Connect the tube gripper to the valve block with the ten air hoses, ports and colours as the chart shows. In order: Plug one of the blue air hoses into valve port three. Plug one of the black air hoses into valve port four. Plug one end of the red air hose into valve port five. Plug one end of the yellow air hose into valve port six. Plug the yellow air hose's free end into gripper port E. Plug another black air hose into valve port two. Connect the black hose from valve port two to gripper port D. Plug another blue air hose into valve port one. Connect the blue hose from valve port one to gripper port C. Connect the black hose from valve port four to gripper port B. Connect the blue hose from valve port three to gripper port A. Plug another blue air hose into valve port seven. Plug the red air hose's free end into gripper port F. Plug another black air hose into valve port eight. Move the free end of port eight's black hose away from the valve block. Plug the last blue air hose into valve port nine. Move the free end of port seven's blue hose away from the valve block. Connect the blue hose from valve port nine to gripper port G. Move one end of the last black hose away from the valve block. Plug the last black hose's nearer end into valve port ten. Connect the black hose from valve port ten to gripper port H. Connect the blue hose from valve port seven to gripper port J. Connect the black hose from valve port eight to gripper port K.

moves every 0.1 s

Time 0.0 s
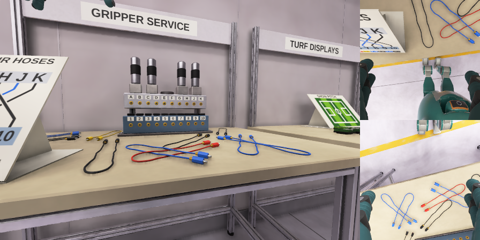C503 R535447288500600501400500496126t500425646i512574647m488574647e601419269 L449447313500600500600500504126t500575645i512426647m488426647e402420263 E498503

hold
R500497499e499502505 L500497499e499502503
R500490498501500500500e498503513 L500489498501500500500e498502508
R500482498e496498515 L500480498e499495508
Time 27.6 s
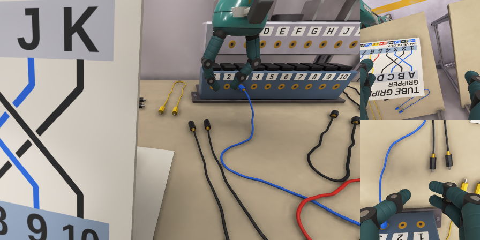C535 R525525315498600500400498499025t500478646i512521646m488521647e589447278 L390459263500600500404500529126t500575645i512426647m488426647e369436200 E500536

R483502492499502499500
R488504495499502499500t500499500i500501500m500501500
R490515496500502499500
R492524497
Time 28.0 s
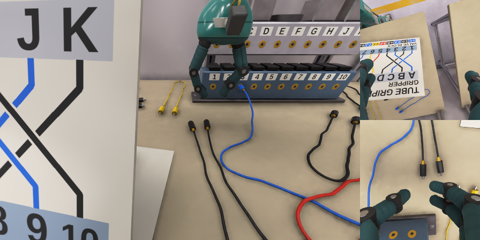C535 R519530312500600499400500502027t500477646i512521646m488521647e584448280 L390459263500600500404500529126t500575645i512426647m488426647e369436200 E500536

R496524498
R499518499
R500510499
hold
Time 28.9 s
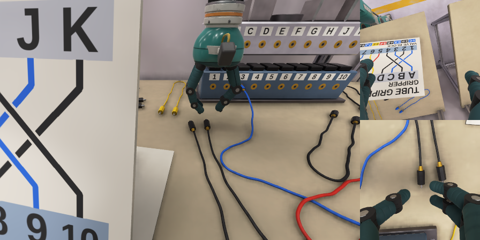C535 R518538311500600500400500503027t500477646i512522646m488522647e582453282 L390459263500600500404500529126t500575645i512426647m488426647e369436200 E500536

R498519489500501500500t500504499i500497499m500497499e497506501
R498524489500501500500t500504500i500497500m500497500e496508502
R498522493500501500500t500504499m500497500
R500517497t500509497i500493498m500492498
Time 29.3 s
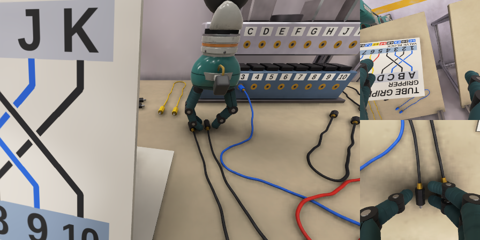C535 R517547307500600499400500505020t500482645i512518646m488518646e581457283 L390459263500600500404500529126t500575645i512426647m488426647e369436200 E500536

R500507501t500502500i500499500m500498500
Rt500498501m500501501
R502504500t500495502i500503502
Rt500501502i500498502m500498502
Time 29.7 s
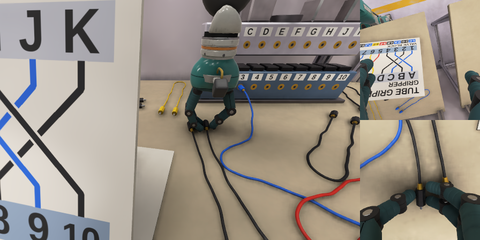C535 R517548307499600500400499505014t500485644i512516645m488515645e581458283 L390459263500600500404500529126t500575645i512426647m488426647e369436201 E500536

Ri500498501m500498501
Rt500502501i500497501m500497501
Rt500499500i500495500m500495500
Rt500499500i500495500m500500501
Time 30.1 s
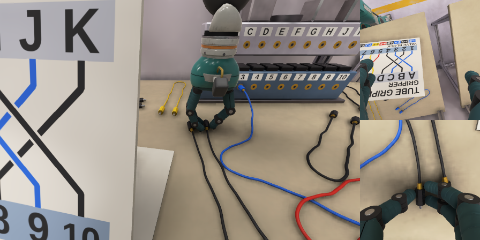C535 R517547308499600500400499505012t500485645i512513647m488514647e581458283 L390460263500600500404500529126t500575645i512426647m488426647e369436201 E500536

Ri500495500m500501500
Rt500504499i500498499m500498499
Rt500512496i500493497m500492497
Rt500518492i500488495m500486495
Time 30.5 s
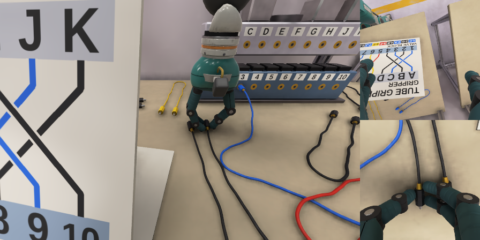C535 R517548307500600500400500505009t500486645i512512646m488512646e581458283 L390459263500600500404500529126t500575645i512426647m488426647e369436201 E500536

Rt500518491i500487494m500486494
Rt500517492
Ri500487495
Rm500487495
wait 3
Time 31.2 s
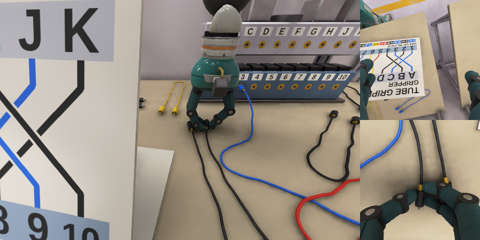C535 R517548307500600500400500505007t500488644i512511646m488512645e581458283 L390459263500600500404500529126t500575645i512426647m488426647e369436201 E500536

R501496500
R503486500
R508470503501499500500t500514494i500489496m500489496
R517461506500498501500t500511496i500491497m500491497
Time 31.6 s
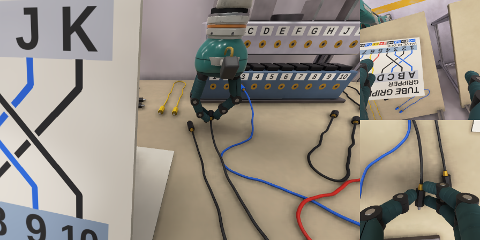C535 R520539308500600501400500504007t500488644i512511646m488512646e584454281 L390459263500600500404500529126t500575645i512426647m488426647e369436200 E500536

R532462510500496502500
R545467514500494502500e537482481
R553475517500494502500i500490496m500490496e538487478
R556484518499494502500e536496479
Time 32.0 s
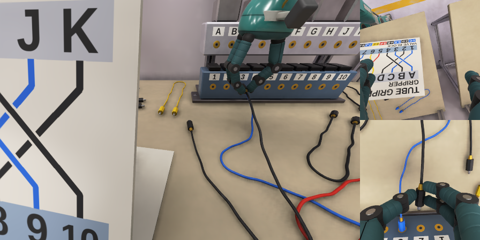C535 R540526315496600501400496496007t500487645i512512646m488512646e599447274 L390459263500600500404500529126t500575645i512426647m488426647e369436200 E500536

R554496520499494502500e530504483
R546509521500495502500e520510489
R532518525500497501500
R517524526500498500500
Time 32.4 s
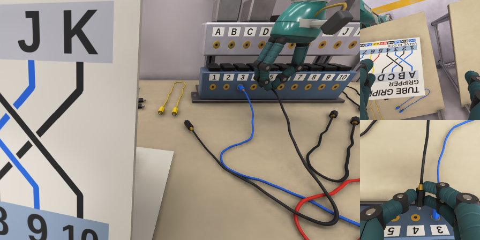C535 R558530325493600499401493489007t500487645i512512646m488512646e608450269 L390459263500600500404500529126t500575645i512426647m488426647e368436200 E500536

R506525521500499500500t500513494m500489496
R501517516t500515493i500488495m500488495
R500508508t500513494i500489496m500489496
Rt500512495i500490496m500490496
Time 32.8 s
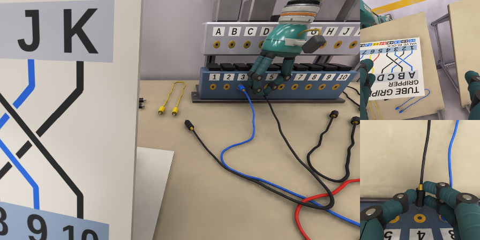C535 R558536331493600500401493489007t500487645i512511646m488512646e604456272 L390459263500600500404500529126t500575645i512426647m488426647e369436200 E500536

hold
R500501499
R500501500
R500500503
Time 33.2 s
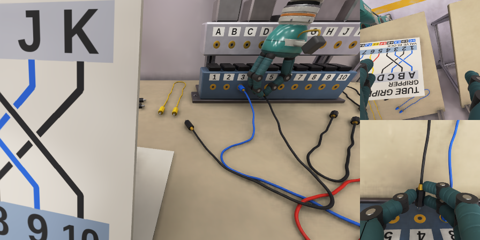C535 R558536331493600500401493489007t500487645i512511646m488512646e604456272 L390459263500600500404500529126t500575645i512426647m488426647e369436200 E500536

R499499506499499500500
R498499507498499500500
R498499507498499500500
R500500507
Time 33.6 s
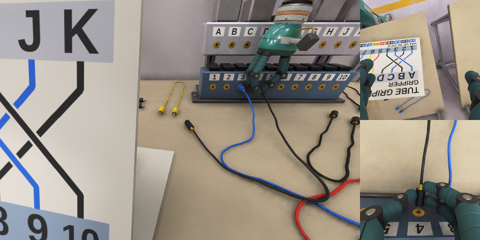C535 R558536334493600497401493488007t500487645i512511646m488512646e601457274 L390459263500600500404500529126t500575645i512426647m488426647e369436200 E500536

R500500506
R500500506
R501499506
R501500507t500514494i500489496m500489496
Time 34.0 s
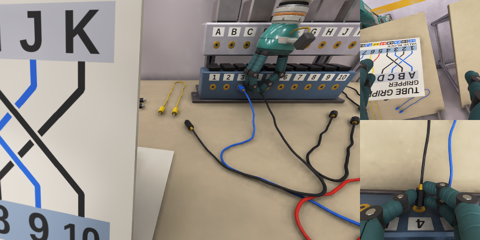C535 R558536336493600497401493487007t500488645i512512646m488512646e600458276 L390459263500600500404500529126t500575645i512426647m488426647e369436201 E500536

R501500509t500515493i500487495m500487495
R501499510t500517492i500486494m500485494
R501499511
R501498513
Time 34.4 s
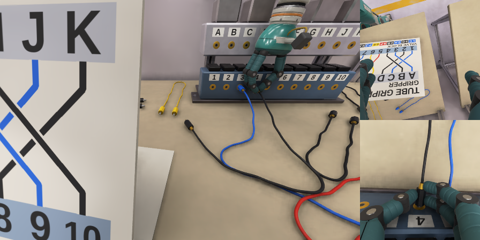C535 R558536337493600496401493487007t500488644i512512647m488512646e598459277 L390459263500600500404500529126t500575645i512426647m488426647e369436201 E500536

R502498514
R501498511
R501497511
hold
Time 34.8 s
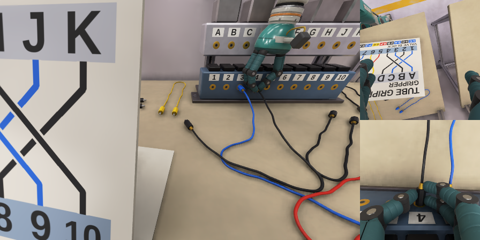C535 R558536338494600495401493487007t500489644i512512647m488512647e597460278 L390459263500600500404500529126t500575645i512426647m488426647e369436201 E500536

hold
R501498507
R500499503
R500500499e503494498
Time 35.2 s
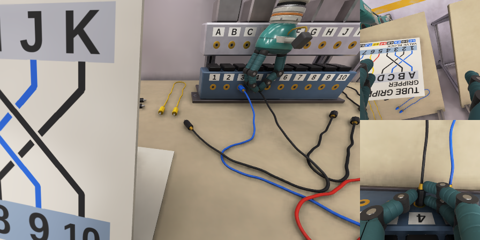C535 R558536337493600497401493487007t500488645i512512646m488512647e598459276 L390459263500600500404500529126t500575645i512426647m488426647e369436200 E500536

R499501497i500485494e503494498
R499501497t500511495i500490496m500490496
Rt500501499i500500499m500499499
Rt500493501i500506500m500506500
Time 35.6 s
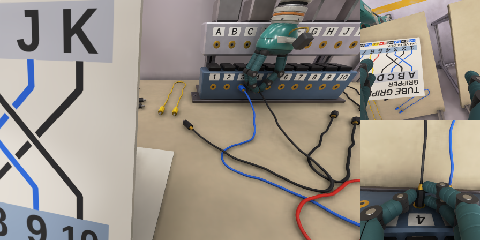C535 R558536336493600498401493488009t500487645i512512646m488513647e599458276 L390459263500600500404500529126t500575645i512426647m488426647e369436200 E500536

Rt500493501i500507500m500507500
R500500498t500493501i500507501m500507500
Rt500497500i500503500m500503500
Ri500501500
Rm500499500
R500499501
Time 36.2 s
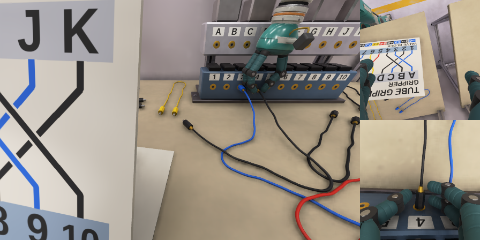C535 R558536336493600497401493488022t500480645i512518646m488519646e599458276 L390459263500600500404500529126t500575645i512426647m488426647e369436200 E500536

R500498500
R500494494
R500488487
R500482480500501500500
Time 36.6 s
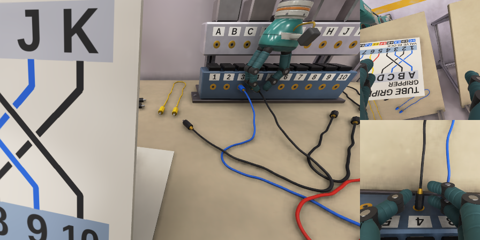C535 R558533333493600497401493488021t500480645i512518646m488518646e602455274 L390459263500600500404500529126t500575645i512426647m488426647e369436200 E500536

R500479476499502500500
R501484481499504500500
R502491488500507500500m500501500
R507496489500511499500
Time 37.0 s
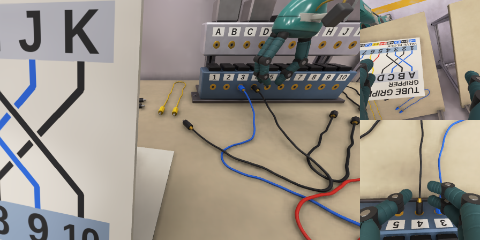C535 R558526325493600498400493494021t500480645i512518646m488518646e608450269 L390459263500600500404500529126t500575645i512426647m488426647e369436200 E500536

R514497485500515499500t500499500i500501500
R525496476500523499500e523488477
R534495467500531499500t500499500i500502500m500501500
R539494461500535498500i500501500
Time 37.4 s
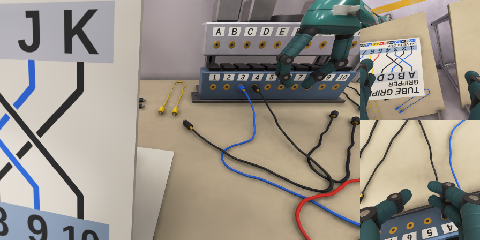C535 R569524315495600501404495528023t500479645i512519646m488519646e618446259 L390459263500600500404500529126t500575645i512426647m488426647e369436200 E500536

R542494459499537498500t500499500i500501500m500501500
R542493459499537498500i500501500m500501500
R542494458499537498500t500499500m500501500
R541496459498536499500i500501500
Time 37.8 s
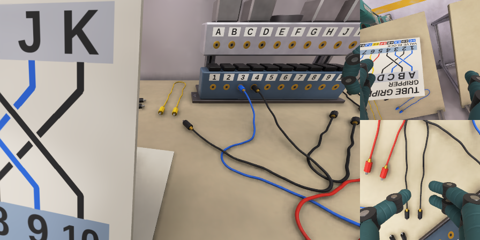C535 R588522297498600502434497575025t500478645i512521647m488521647e632443238 L390460263500600500404500529126t500575645i512426647m488426647e369436200 E500536

R538500463498533499500
R528510473498524499500
R517520483499515499500
R508522492499508499500
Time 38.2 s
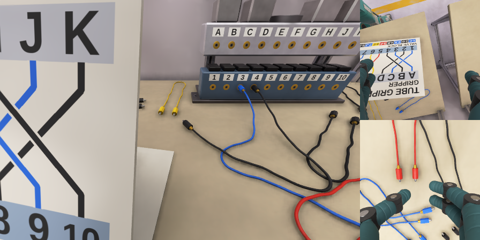C535 R601526285500600501466499594026t500478645i512521647m488521647e637444223 L390460263500600500404500529126t500575645i512426647m488426647e368436200 E500536

R503519498
R501511500
hold
hold
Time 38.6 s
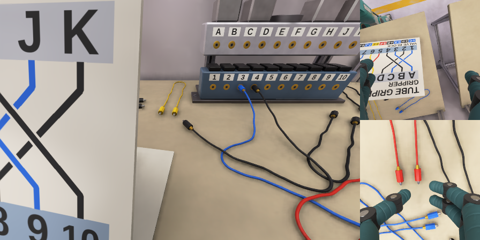C535 R601531284500600500469500595026t500478645i512521647m488521647e637445224 L390460263500600500404500529126t500575645i512426647m488426647e369436200 E500536

R497509499
R495520497t500501500i500499500m500499500
R494530496500499500500e499504511
R494536496t500503500i500497500m500497500e498506514
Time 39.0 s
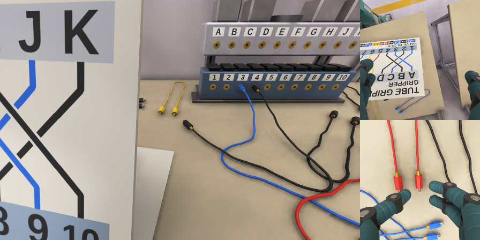C535 R600539283500600500468500595025t500479645i512521647m488520647e637446228 L390459263500600500404500529126t500575645i512426647m488426647e369436200 E500536

R495531497t500505499i500496499m500496499e497508515
R498522498t500502500i500498500m500498500e498505510
R500511499t500506498i500496499m500496499
Rt500499501i500501501m500501501
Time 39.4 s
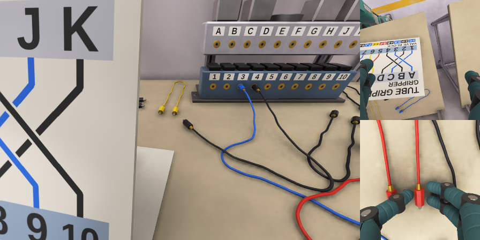C535 R598548283500600500468500595018t500482645i512517646m488517646e636448232 L390459263500600500404500529126t500575645i512426647m488426647e369436200 E500536

Rt500503501i500497501m500497501
Rt500502501
Rt500503501i500497501m500497501
Rt500504500i500495500m500495500
